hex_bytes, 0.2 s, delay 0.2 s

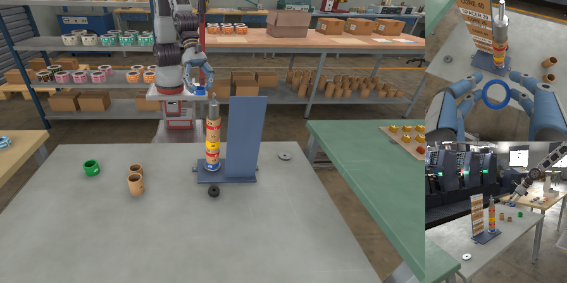R -39 347 866, 24 81 -53, -91 -1 -42, 45, tips 18 -31 146, 18 31 146, -18 32 147, -18 -32 147. Base. Camera 1368, 1 57 82, 100 -2 0

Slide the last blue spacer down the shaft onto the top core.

A5182A83B7F47FB817A32800800800800800800800800800800800800800800800
